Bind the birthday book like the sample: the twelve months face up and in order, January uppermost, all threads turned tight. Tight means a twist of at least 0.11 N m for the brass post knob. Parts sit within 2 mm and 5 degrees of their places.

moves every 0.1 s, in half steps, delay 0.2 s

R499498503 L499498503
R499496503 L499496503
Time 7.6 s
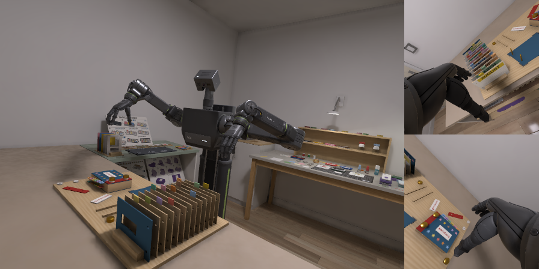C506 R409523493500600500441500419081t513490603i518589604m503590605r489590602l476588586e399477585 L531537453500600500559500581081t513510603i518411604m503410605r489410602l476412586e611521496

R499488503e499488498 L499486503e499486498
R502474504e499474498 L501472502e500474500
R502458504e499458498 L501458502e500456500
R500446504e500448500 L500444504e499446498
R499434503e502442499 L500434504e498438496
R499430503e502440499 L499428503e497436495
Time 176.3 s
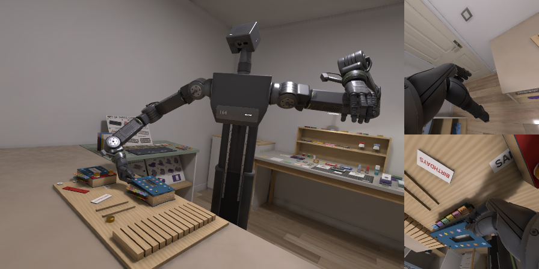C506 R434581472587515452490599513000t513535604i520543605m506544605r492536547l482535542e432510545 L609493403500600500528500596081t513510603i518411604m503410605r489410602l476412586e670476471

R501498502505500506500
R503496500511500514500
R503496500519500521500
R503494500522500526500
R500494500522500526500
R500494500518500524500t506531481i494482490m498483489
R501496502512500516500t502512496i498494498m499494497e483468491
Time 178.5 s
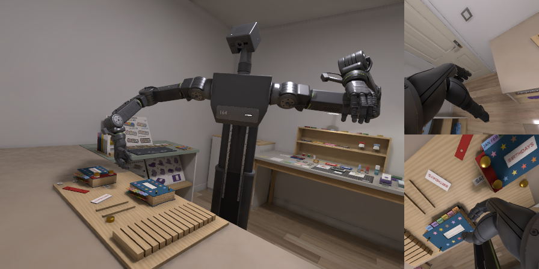C506 R423565478580550467454586521044t512511605i520568605m506568606r492534555l482533550e426489551 L610493403500600500528500596081t513510603i518411604m503410605r489410602l476412586e670476471

R383510558487436561500e525530532
R383510558488436563500e530542532
R383510558486436564500
R384512559486438564500
R384512559485438562500
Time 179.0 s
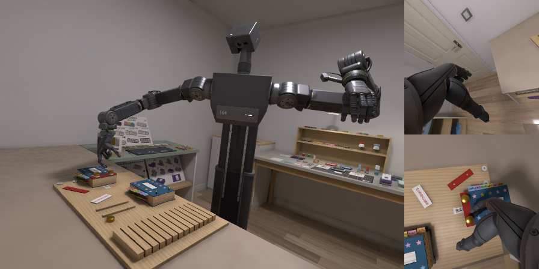C506 R398568490561579493421560485070t512498605i520580605m505581606r492534555l482533550e430494556 L609493403500600500528500596081t513510603i518411604m503410605r489410602l476412586e670476471

R384512562486438564500
R384514562486438564500
R389520563487440561500
R408534554489450551500
R429548542493462541500
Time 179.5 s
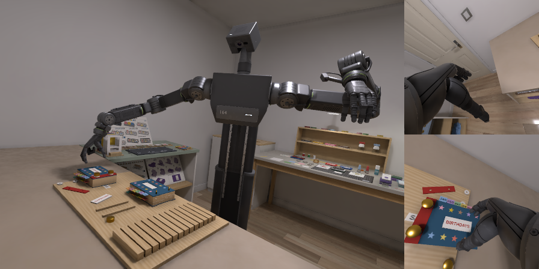C506 R373571502523597502420520443070t512498605i520580605m505581606r492534555l482533550e435500560 L609493403500600500528500596081t513510603i518411604m503410605r489410602l476412586e670476471

R458562525495478526500
R481564512
R495554504499496506500
R501538502
R501520502
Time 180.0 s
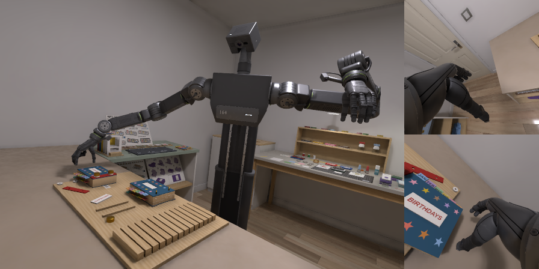C506 R361581508501600500432501427070t512498605i520580605m505581606r492534555l482533550e437510554 L609493403500600500528500596081t513510603i518411604m503410605r489410602l476412586e670476471

hold
hold
hold
hold
R509506498
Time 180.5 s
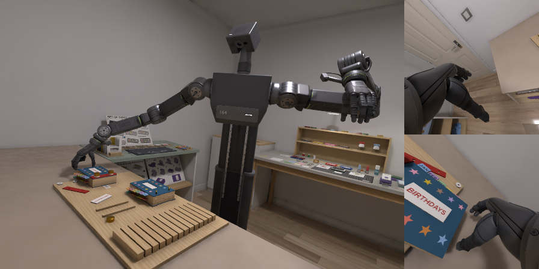C506 R361585508501600500432501426070t512498605i520580605m505581606r492534555l482533550e437512552 L609493403500600500528500596081t513510603i518411604m503410605r489410602l476412586e670476471

R516512495500500503500
R525512490
R531508488e508494524
R541502484
R551500481
R560498476
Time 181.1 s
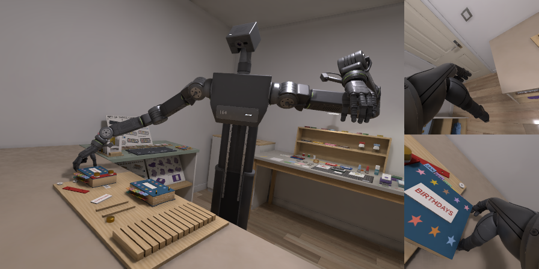C506 R364587506499600500432500427070t512498605i519581605m505581606r492534555l482533550e439511556 L609493403500600500528500596081t513510603i518411604m503410605r489410602l476412586e670476471

R564498475t501500500
R565498473
R563498474t502500500
R562498475i502498500
R556498477
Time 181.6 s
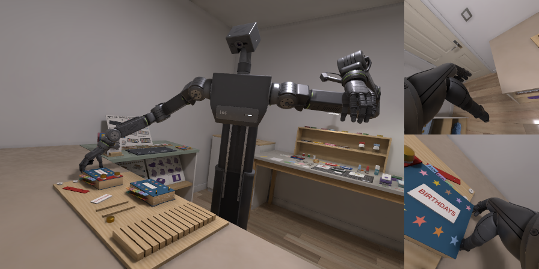C506 R376587502499600500432500427070t512498605i519581605m505581606r492534555l482533550e442510562 L609493403500600500528500596081t513510603i518411604m503410605r489410602l476412586e670476471

R539498485t502499500
hold
R501494502
R486486505
R482462509
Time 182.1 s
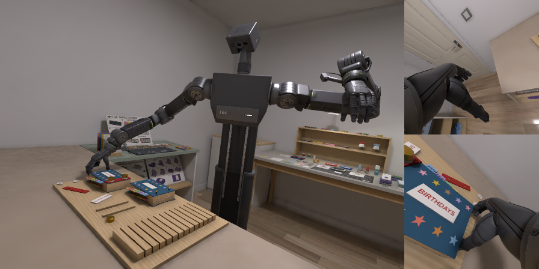C506 R384587498499600500432500427070t513498605i520580605m505581606r492534555l482533550e446512565 L609493403500600500528500596081t513510603i518411604m503410605r489410602l476412586e670476471

R483440508t499500500
R486426505i499501500
R491428505
R494450505
R497474502
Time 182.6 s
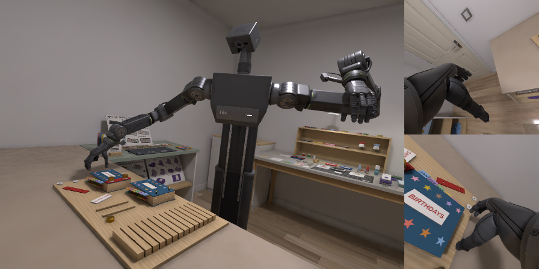C506 R381577499499600500432500427070t513498605i520580605m505581606r492534555l482533550e444506567 L609493403500600500528500596081t513510603i518411604m503410605r489410602l476412586e670476471

hold
hold
hold
hold
Rm500499500
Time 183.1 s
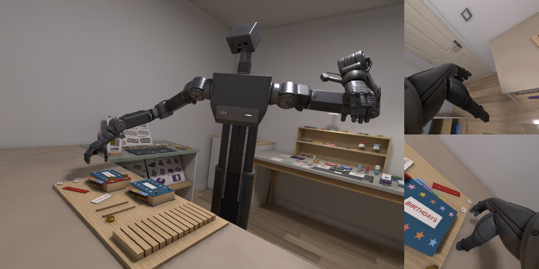C506 R380573500499600500432500426071t513498605i520581605m505581606r492534555l482533550e444505568 L609493403500600500528500596081t513510603i518411604m503410605r489410602l476412586e670476471

Rt500498500i498503500m500487497
Rt500495500i496506500m499468486
Rt500493499i494507499m500460467
Rt500494499i495504499m501472463
Ri497502499m501488476
hold
Rm500499495
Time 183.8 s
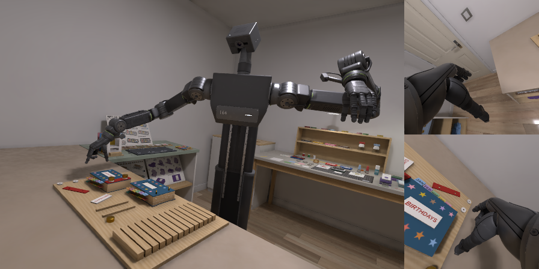C506 R380573500499600500432500426060t513490604i514589604m505538570r492534555l482533550e444505568 L609493403500600500528500596081t513510603i518411604m503410605r489410602l476412586e670476471

hold
R509500488500508500500t500508500i500495501
R523502467500520500500t500512497i500490498
R543504434499540498500t500515491i500488494
R564506403499558498500t500513487i500489489e537602443
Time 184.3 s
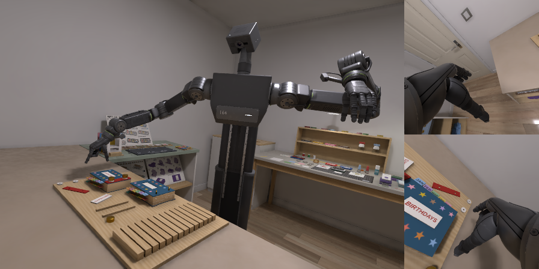C506 R381573499500600500431500428054t513494604i513585605m505536563r492534555l482533550e444506568 L609493403500600500528500596081t513510603i518411604m503410605r489410602l476412586e670476471

R575506378500574500500t500511490i500490488
R583506365500582503500t499504495i500491493
R572502378500574503500t500503498i500497496
R554498407498554501500t500502499i500498499
R535498440498536501500t500503499i500498499
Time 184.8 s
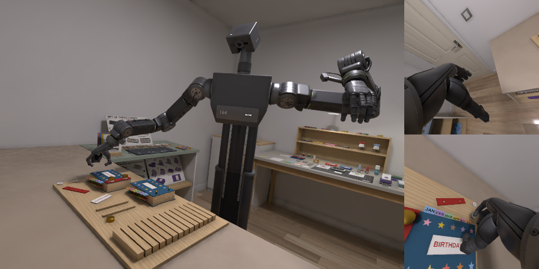C506 R394575478501600501406501465027t513512591i513566592m505536563r492534555l482533550e452529550 L609493403500600500528500596081t513510603i518411604m503410605r489410602l476412586e670476471

R528496448497522500500t501508499i501492498m500500498r500500499l501501499e477502454
R526496452497518500500t500502500i500498500m500500499r499500500l501500500e394418478
R525500463499518498500t500499501i500501501m500500501e352362478
R520506477502522499500m500500501r500500501l500500501e359352465
R519508482502522496500t500498500e393372441
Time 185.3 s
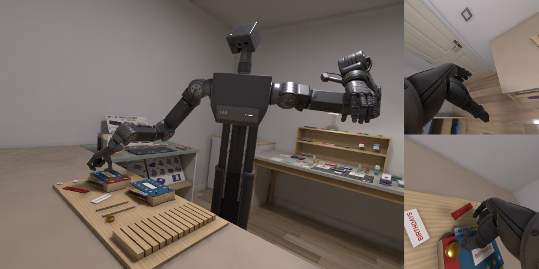C506 R402574462499600499401499488020t513517590i514562591m505536561r491534555l482533549e441524539 L610493403500600500528500596081t513510603i518411604m503410605r489410602l476412586e670476471

R520506477500522497500i500501500e418390424
R519502475500522497500e437400412
R520504474500526497500e454412404
R519502475500526497500e468422400
R518502471502526499500e481434401
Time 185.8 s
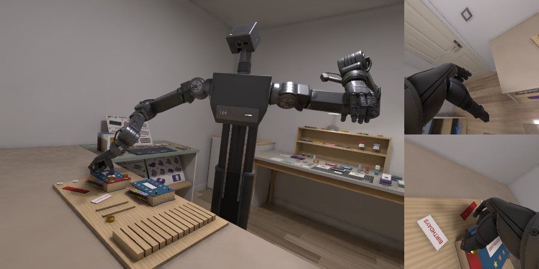C506 R407576456499600499400499503024t513514590i514565591m505536562r492534556l482533550e424502524 L609493403500600500528500596081t513510603i518411604m503410605r489410602l476412586e670476471

R517502469502526499500e492446405
R517504467502526499500e502460408
R520524467502524499500e513482409
R518548468500520500500e523502412
R514566479501514502500e528522428
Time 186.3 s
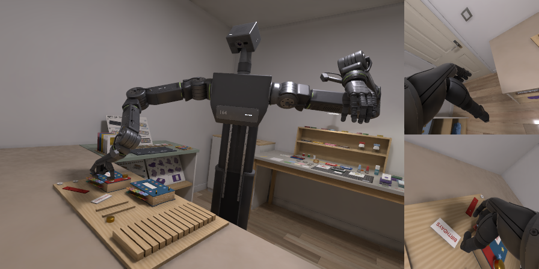C506 R411577449500600499403500522024t513514590i514565591m505536562r492534556l482533550e422491505 L609493403500600500528500596081t513510603i518411604m503410605r489410602l476412586e670476471

R507568489e526530449
R503556498
R501540502
hold
hold
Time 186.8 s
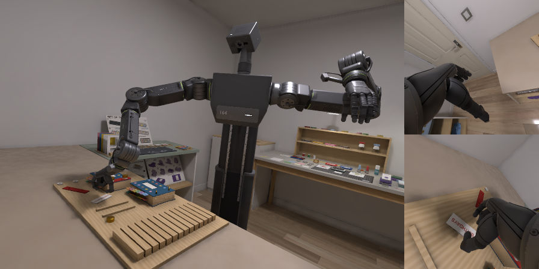C506 R413590445500600500405500530024t513514590i514565591m505536562r492534556l482533550e427496494 L610493403500600500528500596081t513510603i518411604m503410605r489410602l476412586e670477471

R501502502
hold
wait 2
R500502503
R500506503499500498500
R501510502
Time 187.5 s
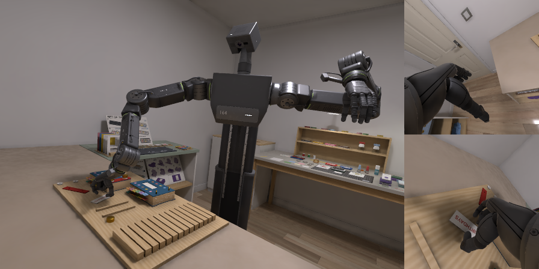C506 R413592446500600500405500530024t513514590i514565591m505536562r492534556l482533550e427497494 L610493403500600500528500596081t513510603i518411604m503410605r489410602l476412586e670477471

R501512502
R501514502
R500512503
R498510501
R500508500
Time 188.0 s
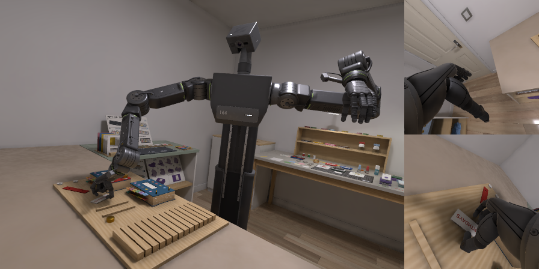C506 R413594446500600500405500530024t513514590i514565591m505536562r492534556l482533550e428499493 L610493403500600500528500596081t513510603i518411604m503410605r489410602l476412586e670477471

R501508502
R501508502
R500508503
R500508503
R501498502
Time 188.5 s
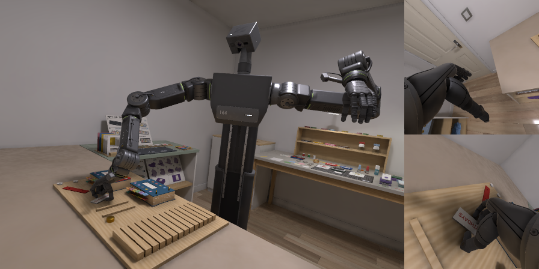C506 R413596446500600500405500530024t513514590i514565591m505536562r492534556l482533550e429500493 L610493403500600500528500596081t513510603i518411604m503410605r489410602l476412586e670477471

hold
hold
Ri499500501
hold
R500500503
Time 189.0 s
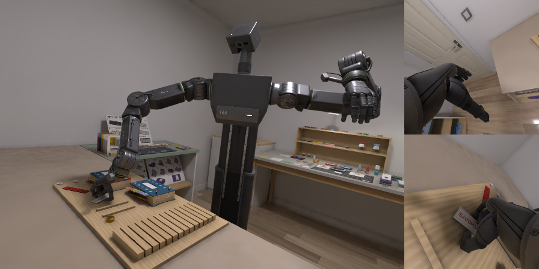C506 R413596445500600500405500530024t513514590i513565591m505536562r492534556l482533550e429500493 L609493403500600500528500596081t513510603i518411604m503410605r489410602l476412586e670477471

Rt500501500i500499500
R500502503t500503500i500497499m500500499r500500499l500500499
R500504503t500504500i500496499m500500497r500500497l500500498
R501504502i500496499
R501504502t500503500i500496500m500500497r500500497l501500498
Rm500500497l501500498
Rt500503499i500497500r500500498
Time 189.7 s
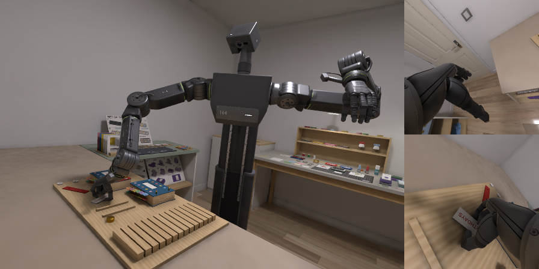C506 R413596446500600500405500530019t513518590i514562590m505536560r492534553l482533548e429500493 L610493403500600500528500596081t513510603i518411604m503410605r489410602l476412586e670477471

Ri500497500m500500497r500500498l500500498
Rt501503500r500500498
Ri501497500m500500498r500501498l500500498
Ri500497500m500501498l500501499
Ri500496500l500501499
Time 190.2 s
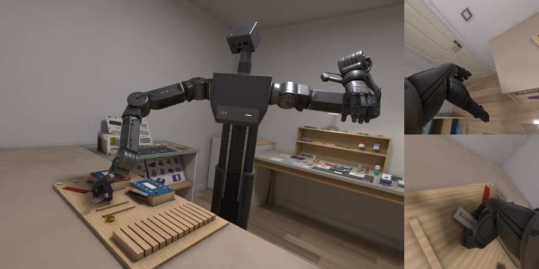C506 R413596446500600500405500530015t514520590i514560590m505537555r492534550l482533545e429500493 L610493403500600500528500596081t513510603i518411604m503410605r489410602l476412586e670477471

Rt500502500r500501499
R500500500l500501499
R501496502
R501490502t501503499
R501482502
R500464500
R501444502t500504499i500496499
R502426503500496500500
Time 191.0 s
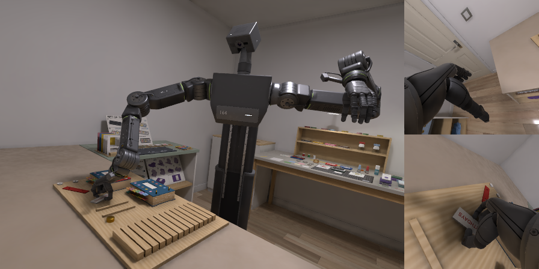C506 R413594446500600500405500530015t514521590i514559591m505538554r492535548l482535544e428498494 L609493403500600500528500596081t513510603i518411604m503410605r489410602l476412586e670477471

R508420507500490500500e474446528
R521432517500466500500e473444536
R539450531502442499500e474452548
R553470542502420499500e474462568
R562480548502410499500e479476580
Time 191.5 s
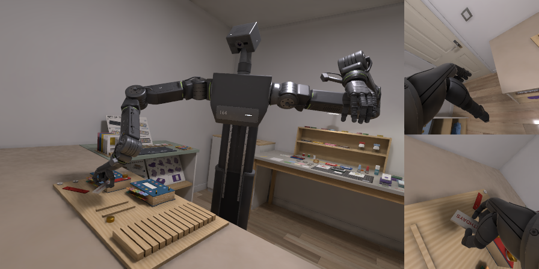C506 R415580447500600499402500520015t514521590i514559591m505538554r492535548l482535544e422489501 L610493403500600500528500596081t513510603i518411604m503410605r489410602l476412586e670476471

R565486548500406500500
R565488548500404500500
R567490547500402500500
R565490548500402500500
R568490548500402500500
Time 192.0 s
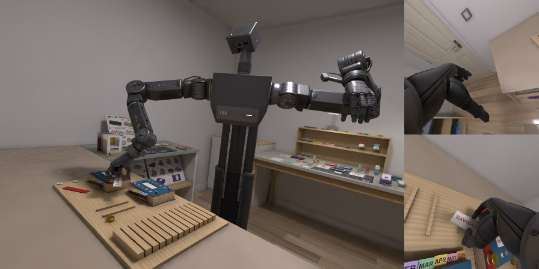C506 R428576456500600500410500457015t514521590i514558591m505538554r492535548l482535544e419484518 L610493403500600500528500596081t513510603i518411604m503410605r489410602l476412586e670476471

R566490550499402498500
R566490550499402498500
R562490548499402498500
R557492544500402500500
R548494536502404499500
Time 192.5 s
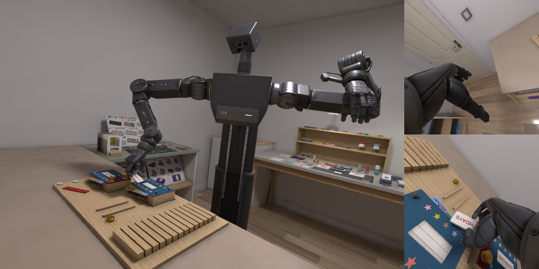C506 R441574465499600500458500409015t514521590i514558591m505538554r492535548l482535544e419480534 L610493403500600500528500596081t513510603i518411604m503410605r489410602l476412586e670476471

R534498524502412499500
R521500514500420497500
R509502505499430498500i501496499
R504502499499438498500
R502502496497448500500
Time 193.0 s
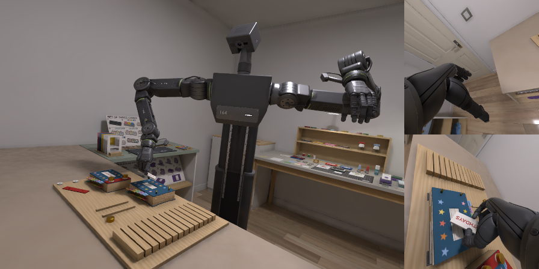C506 R450574471499600502521502402014t514521590i514558591m505538554r492535548l482535544e420477540 L610493403500600500528500596081t513510603i518411604m503410605r489410602l476412586e670476471

R502500496497452500500
R502500499497452500500
R503502500500440500500
R506502498500424500500
R509502495499412498500
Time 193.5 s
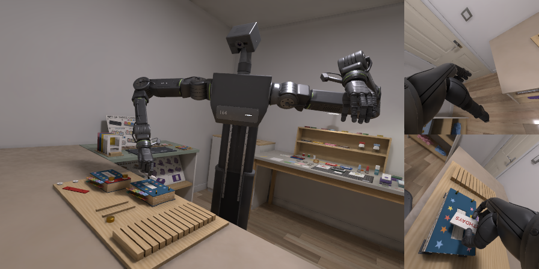C506 R450574471499600501555501417014t514521590i515558591m505538554r492535548l482535544e420478537 L609493403500600500528500596081t513510603i518411604m503410605r489410602l476412586e670476471

R511502494498404497500
R509502495499402496500
R508502497499402498500
R507502499500404500500
R507504499501404502500
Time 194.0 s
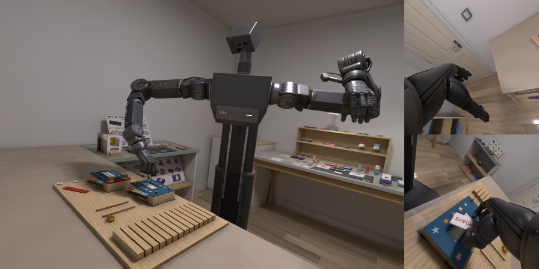C506 R452575470500600500594500466014t514521590i515558591m505538554r492535548l482535544e419482528 L609493403500600500528500596081t513510603i518411604m503410605r489410602l476412586e670476471

R506504498501402502500e504520424
R506506498501402502500
R506506498501402502500
R506506498501404502500
R504510499500416503500e514514433
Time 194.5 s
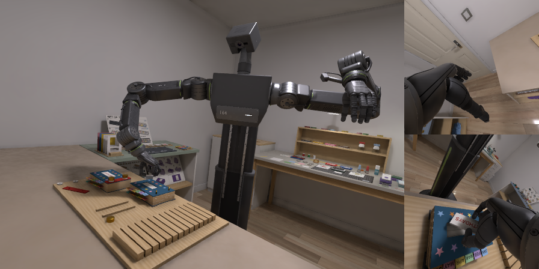C506 R453576469501600499594500534014t514521590i515558591m505538554r492535548l482535544e420487513 L609493403500600500528500596081t513510603i518411604m503410605r489410602l476412586e670477471

R504516499500434503500e514512443
R503522500500458503500
R501524502501478502500
R500518503
hold
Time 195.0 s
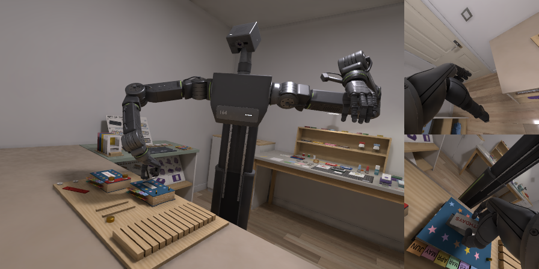C506 R454579468500600500566500575014t514521590i515558591m505538554r492535548l482535544e422490503 L610493403500600500528500596081t513510603i518411604m503410605r489410602l476412586e670476471

hold
hold
R500502500503500508500
R500502500510500513500i500495498e506496472
R502504499513500517500
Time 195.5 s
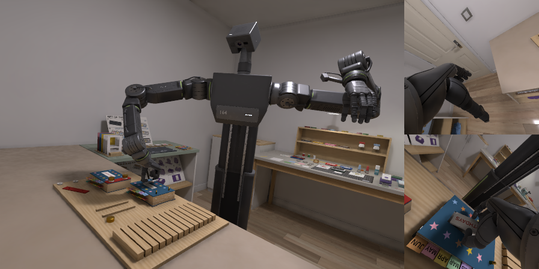C506 R454581469500600500565500576014t514521590i515558591m505538554r492535548l482535544e423491502 L610493403500600500528500596081t513510603i518411604m503410605r489410602l476412586e670476471

R502504499515500519500e513496455
R502504499516500521500
R503504500516500521500e517498454
R503504500516500521500e519496452
R501506502516502521500
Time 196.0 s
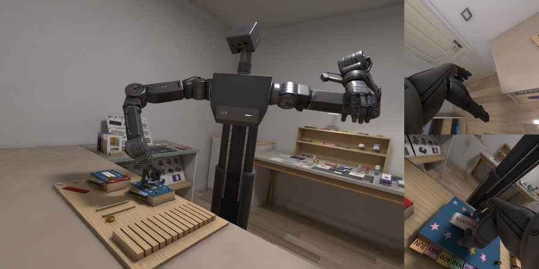C506 R454582468488599510565501576015t514521590i514558591m505538554r492535548l482535544e425490494 L610493403500600500528500596081t513510603i518411604m503410605r489410602l476412586e670477471

R500506500518502519500
R500506500516500518500
R503506500515500519500e524504459
R503504500513500517500
R501504502e519496465
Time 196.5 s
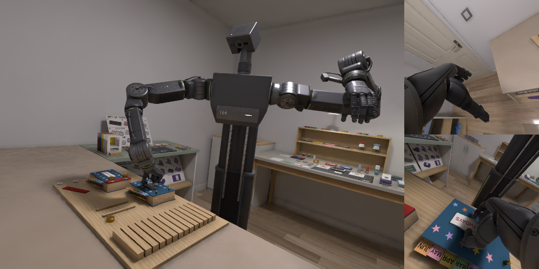C506 R453583468475594521565500576015t514521590i514558591m505538554r492535548l482535544e429491486 L610493403500600500528500596081t513510603i518411604m503410605r489410602l476412586e670477471

R501506502505500506500e513494477
R498506504
hold
R498506504
R500506503
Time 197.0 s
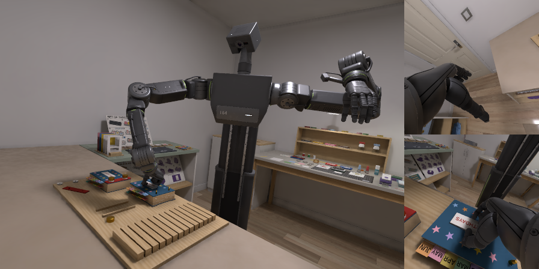C506 R453584469468591526565501576015t514521590i514558591m505538554r492535548l482535544e432491481 L610493403500600500528500596081t513510603i518411604m503410605r489410602l476412586e670477471

R500506503
hold
R501502504
Rt500503500i501496499
Rt499501500i500499500
Rt500499500i500501500
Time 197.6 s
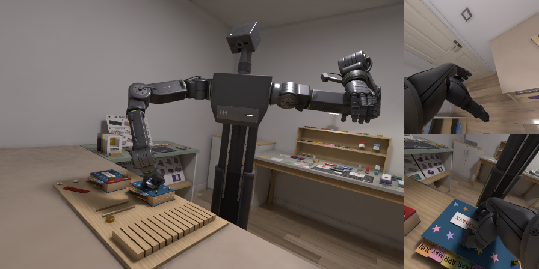C506 R453585469468591526565501576015t514521590i514558591m505538554r492535548l482535544e432491481 L610493403500600500528500596081t513510603i518411604m503410605r489410602l476412586e670477471

Ri500502500
Rt499498500i499503500
Rt499497500i499503500
Rt499495500i499504500
R498500501t499495500i499504500
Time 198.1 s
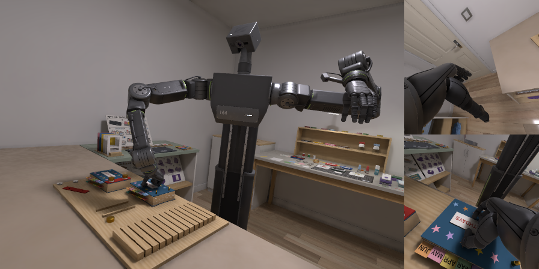C506 R453585469468591526565501576016t514519590i514560591m505538554r492535548l482535544e432491481 L610493403500600500528500596081t513510603i518411604m503410605r489410602l476412586e670477471

Rt499496500i499504500
Rt499497501
Rt501498501i500502501
Rt500499500i500499500m500499508r500499507l500498506
Rt500503500i501495500m500499506r500499505l501498504
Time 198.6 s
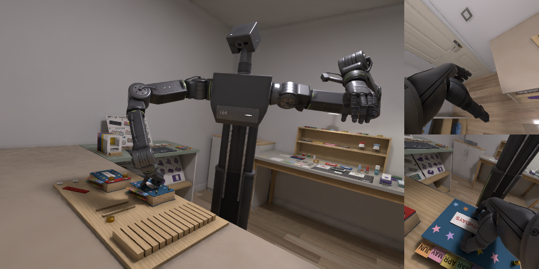C506 R453585469468591526565501576024t513514590i513564591m505538554r492535548l482535544e432491481 L610493403500600500528500596081t513510603i518411604m503410605r489410602l476412586e670477471

Rm500500502r500500501l500500501
Rm500500497
Rt500499501i499503501m500500503r500500502l500500501
Rr500500502
Rl500500502
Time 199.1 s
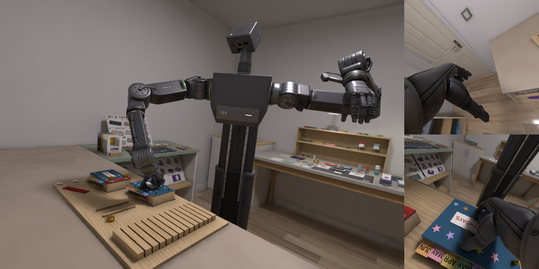C506 R453585469468591526565501576019t514517590i514560591m505536558r492535552l482534547e432491481 L610493403500600500528500596081t513510603i518411604m503410605r489410602l476412586e670477471

R500494503t500499500r500500502l500500501
R498474501l500500501
R493454501497506500500
R474446500492524499500t500501500l500500501
R453454498485544497500i500499500r500499500
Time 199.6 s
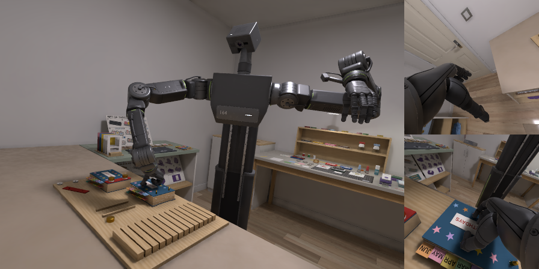C506 R453582469468591526566501575022t514515590i513563592m505537562r492534555l482533549e431489482 L610493403500600500528500596081t513510603i518411604m503410605r489410602l476412586e670477471

R431472496478566494500e455472583
R417488494474578492500e460480592
R410496491471584492500e466486597
R405498492469586493500e472492595
R407498494469588493500e479494590
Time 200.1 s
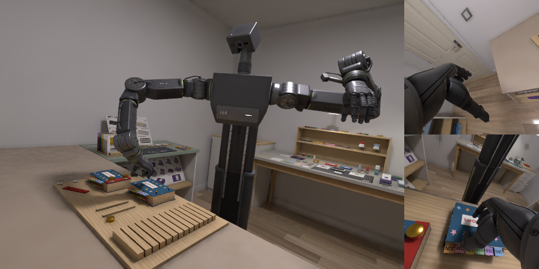C506 R441576467483596523591507540021t514516590i514562592m505537562r492533555l482533550e422483499 L609493403500600500528500596081t513510603i518411604m503410605r489410602l476412586e670477471

R408498496468588495500
R408498496468590495500
R408500496471590495500
R407500494475590497500
R407500494482590499500
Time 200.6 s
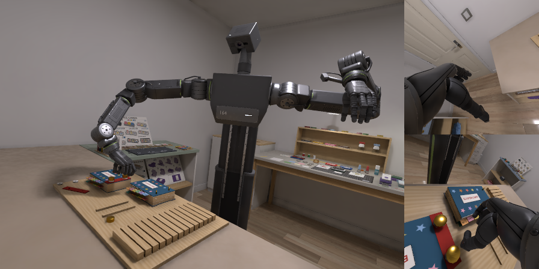C506 R422576465498600508597504476021t514516590i514562592m505537562r492533555l482533550e419483516 L609493403500600500528500596081t513510603i518411604m503410605r489410602l476412586e670477471

R407500491488592501500
R407500491494594502500
R409498490497594500500e502506526
R410498491498594501500e502510526
R410500491498594501500e503512523
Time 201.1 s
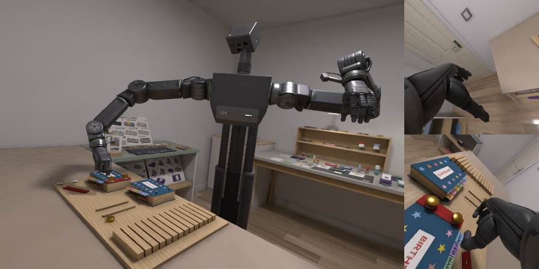C506 R403576463500600500562500422021t514516590i514562592m505537562r492533555l482533550e419484524 L609493403500600500528500596081t513510603i518411604m503410605r489410602l476412586e670477471

R411500490498594501500e503512518
R411502490498594501500e503514510
R417510491498588501500e503522500
R435534492498570501500e506538485
R457558493498548501500e513558477
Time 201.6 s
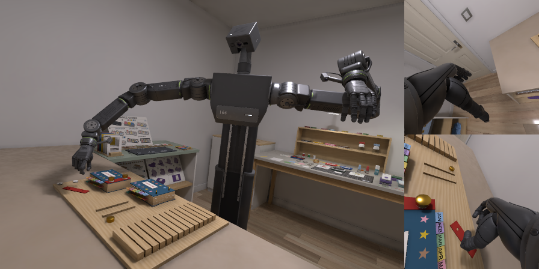C506 R384577461500600500501500400021t514516590i514562592m505537562r492533555l482533550e419486527 L609493403500600500528500596081t513510603i518411604m503410605r489410602l476412586e670476471

R479572496
R493574501
R501560502501504502500
R504542502
R504522502
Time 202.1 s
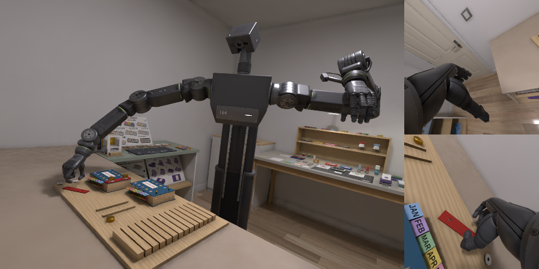C506 R378589460501600500480500402021t514516590i514562592m505537562r492533555l482533550e422498522 L609493403500600500528500596081t513510603i518411604m503410605r489410602l476412586e670477471

hold
hold
hold
R503476500
R503450500e486468528
R502424503e481442538
